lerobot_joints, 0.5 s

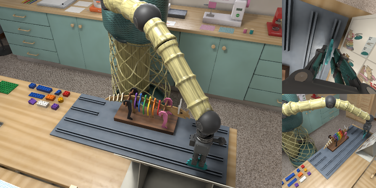R joints 103 4 9 46 -11 -58 -41, 1011 -229 81, 0 1 -100, 71 -70 0, 22. Torso joints 650. Base. Camera 1408 -691 935, -68 33 -66, 45 89 -1
{"j1.pos": 102.8, "j2.pos": 4.1, "j3.pos": 8.9, "j4.pos": 45.5, "j5.pos": -10.9, "j6.pos": -57.6, "j7.pos": -41.4, "grip.pos": 20, "t1.pos": 649.6, "forward.pos": 0.0, "left.pos": 0.0, "turn_left.pos": 0.0}

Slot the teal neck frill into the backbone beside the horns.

{"j1.pos": 102.6, "j2.pos": 4.2, "j3.pos": 8.9, "j4.pos": 45.4, "j5.pos": -10.9, "j6.pos": -57.4, "j7.pos": -41.4, "grip.pos": 0, "t1.pos": 649.6, "forward.pos": 0.0, "left.pos": 0.1, "turn_left.pos": 0.0}
